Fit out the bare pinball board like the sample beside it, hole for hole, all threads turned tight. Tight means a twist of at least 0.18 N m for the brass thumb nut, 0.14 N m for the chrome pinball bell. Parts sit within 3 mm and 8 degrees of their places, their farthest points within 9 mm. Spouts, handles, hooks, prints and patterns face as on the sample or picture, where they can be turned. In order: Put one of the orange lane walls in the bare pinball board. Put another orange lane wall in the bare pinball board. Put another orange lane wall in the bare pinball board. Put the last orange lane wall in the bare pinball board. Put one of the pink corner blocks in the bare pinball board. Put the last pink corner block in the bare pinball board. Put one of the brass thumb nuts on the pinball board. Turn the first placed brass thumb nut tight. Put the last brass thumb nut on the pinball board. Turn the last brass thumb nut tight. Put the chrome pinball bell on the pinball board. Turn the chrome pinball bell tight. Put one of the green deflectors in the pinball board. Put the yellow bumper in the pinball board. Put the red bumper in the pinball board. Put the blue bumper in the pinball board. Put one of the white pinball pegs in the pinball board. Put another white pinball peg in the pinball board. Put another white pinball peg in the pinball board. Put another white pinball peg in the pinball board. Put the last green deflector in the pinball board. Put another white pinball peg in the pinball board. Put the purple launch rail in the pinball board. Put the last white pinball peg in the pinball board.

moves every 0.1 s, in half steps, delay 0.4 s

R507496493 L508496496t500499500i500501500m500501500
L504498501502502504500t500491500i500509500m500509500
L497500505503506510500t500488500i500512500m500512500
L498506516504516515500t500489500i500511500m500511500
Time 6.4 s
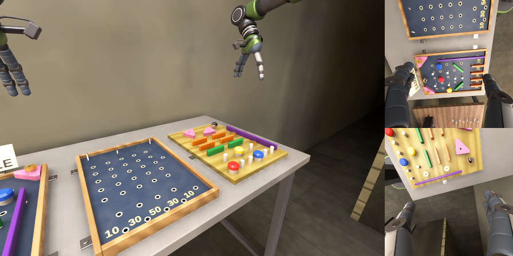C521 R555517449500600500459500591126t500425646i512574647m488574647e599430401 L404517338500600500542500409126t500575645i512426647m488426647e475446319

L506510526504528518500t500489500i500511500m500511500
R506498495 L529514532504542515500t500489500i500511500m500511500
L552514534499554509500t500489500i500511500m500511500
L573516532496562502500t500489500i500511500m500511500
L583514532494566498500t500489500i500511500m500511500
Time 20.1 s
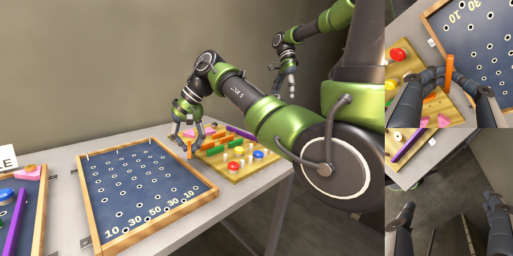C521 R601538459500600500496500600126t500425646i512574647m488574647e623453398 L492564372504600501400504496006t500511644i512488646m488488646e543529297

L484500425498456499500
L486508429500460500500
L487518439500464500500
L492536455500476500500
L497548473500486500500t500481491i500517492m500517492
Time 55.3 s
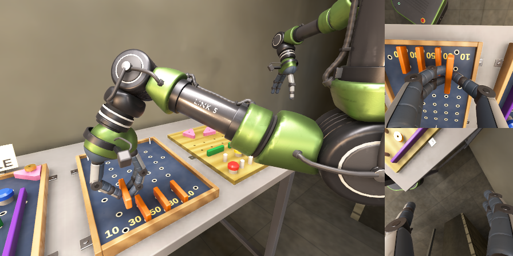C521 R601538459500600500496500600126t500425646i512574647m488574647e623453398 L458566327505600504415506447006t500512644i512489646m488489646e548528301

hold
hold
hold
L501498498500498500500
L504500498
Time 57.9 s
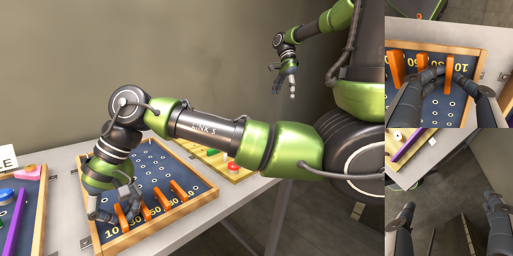C521 R601538459500600500496500600126t500425646i512574647m488574647e623453398 L456580324503600504418505443006t500511643i512488646m488488646e549529301

L502502497t500491496i500508497m500508497
L504500498t500501500i500500501m500500501
Lt500502500i500498500m500498500
Lt500503500i500497500m500497500
Lt500503499i500496499m500496499
Lt500503500
L501498498t500502500
L501496498t500505501i500495500m500494500
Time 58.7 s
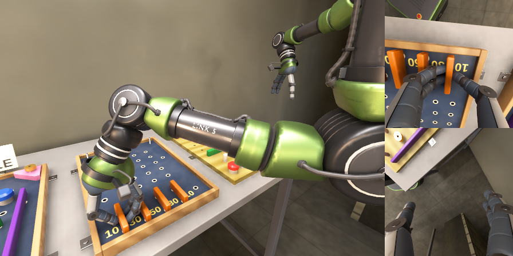C521 R601538459500600500496500600126t500425646i512574647m488574647e623453398 L456579324503600504418505443009t500513644i512487646m488487647e549528301

L501490498t500514502i500487501m500486501
L501482498t500521502i500480501m500480501
L503462502i500482501m500482500
L507444507t500511500m500487499
L516442529500506500500i500493500
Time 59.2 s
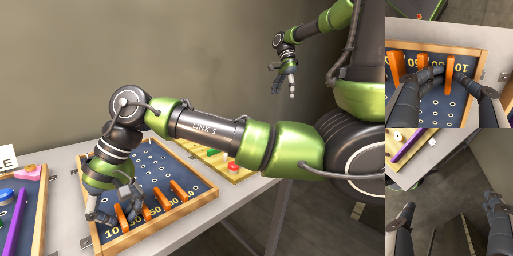C521 R601538459500600500496500600126t500425646i512574647m488574647e623453398 L456580324503600504418505443020t500518644i512482646m488481646e549528301

L527454551500512500500i500498500m500498500
L539472579500518500500
L550488599502522501500m500501501
L556496611502524501500m500501500
L560500616502524501500
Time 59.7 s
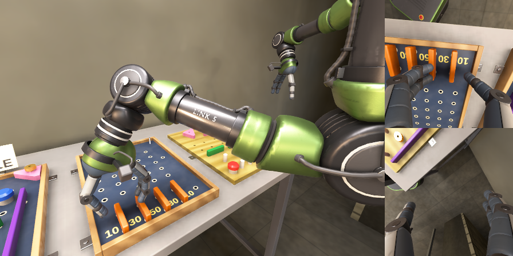C521 R601538459500600500496500600126t500425646i512574647m488574647e623453398 L457570327503600504417505444059t500538645i512462647m488461646e549528301

L559498618502524501500
L559498618502526501500
L559498618502526501500
L560500616503526500500
L559498618504524501500
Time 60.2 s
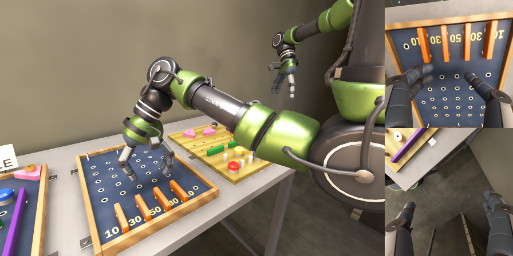C521 R601538459500600500496500600126t500425646i512574647m488574647e623453398 L468568350502600503409503459059t500538645i512462647m488462646e547528299

L559498618504524501500
L559498618502524501500
L559498618502526501500
L559498618503526500500
L559498618503526500500
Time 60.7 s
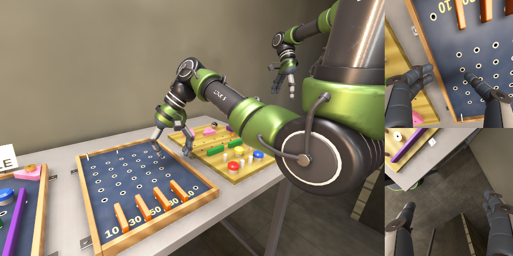C521 R601538459500600500496500600126t500425646i512574647m488574647e623453398 L481568377502600503403502478059t500538645i512462647m488462646e540529304

L559498618503526500500
L560498616504526501500
L560498616504524501500
L560496616504524501500
L557496616502524501500
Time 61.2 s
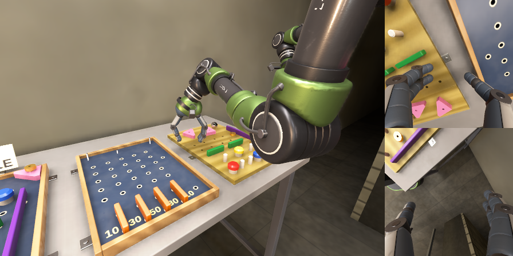C521 R601538459500600500496500600126t500425646i512574647m488574647e623453398 L494568404502600503400502497059t500538645i512462647m488462646e535528319

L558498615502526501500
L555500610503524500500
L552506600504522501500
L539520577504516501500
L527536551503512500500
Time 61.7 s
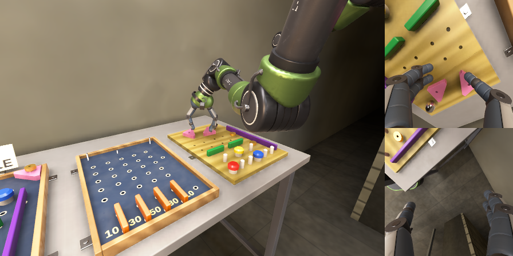C521 R601538459500600500496500600126t500425646i512574647m488574647e623453399 L506568431501600504401501517059t500538645i512462647m488462646e534523338

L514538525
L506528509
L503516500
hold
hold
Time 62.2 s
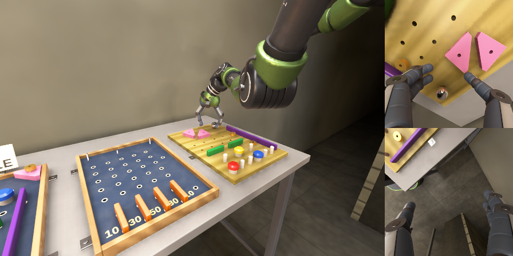C521 R601539459500600500496500600126t500425646i512574647m488574647e623452399 L515573449502600505405500530059t500538645i512462647m488462646e536516354

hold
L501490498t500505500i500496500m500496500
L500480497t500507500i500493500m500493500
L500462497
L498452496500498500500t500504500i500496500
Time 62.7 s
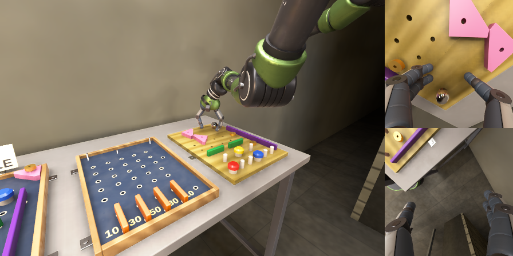C521 R601538459500600500496500600126t500425646i512574647m488574647e623452399 L516576450502600506405500531059t500538645i512462647m488462646e536515355

L492458497500490500500
L485472497500480500500
L475488497502468501500
L469494495502462501500
L465498495502458501500
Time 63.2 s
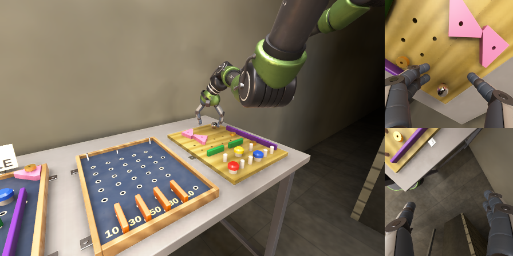C521 R601538459500600500496500600126t500425646i512574647m488574647e623452399 L516570450502600506405500530072t500545645i512456647m488456646e536515355

L463498493500456500500
L463498496500454500500
L463498496500454500500
L463496496502456501500
L463498493502456501500
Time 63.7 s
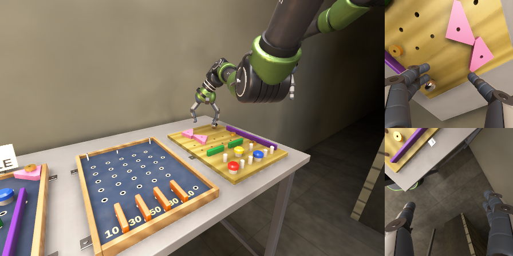C521 R601538459500600500496500600126t500425646i512574647m488574647e623452399 L509568450500600507400500504072t500545645i512456647m488456646e535513358

L463496493502456501500
L463498493500454500500
L465496495502456501500
L465498495502456501500
L466500496502458501500
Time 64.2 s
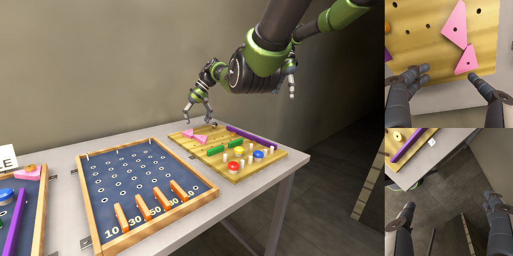C521 R601538459500600500496500600126t500425646i512574647m488574647e623452399 L502568449498600508404500473072t500545645i512456647m488456646e531508363

L469504495500460500500
L476520495500470500500
L485534497500480500500
L495536497500490500500
L498526496
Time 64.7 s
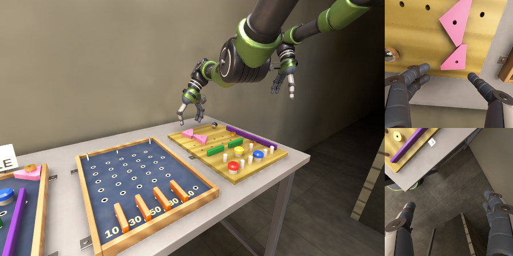C521 R601538459500600500496500600126t500425646i512574647m488574647e623452399 L493568449495600508419500442072t500545645i512456647m488456646e527503369

L501512496
hold
hold
L502498497
hold
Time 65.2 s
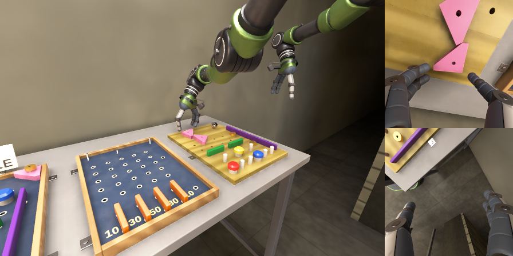C521 R601538459500600500496500600126t500425646i512574647m488574647e623452399 L489575448494600506429500430072t500545645i512456647m488456646e524496375

hold
L502502497
L502508497500502500500
L503514495
L502516494
L501514496
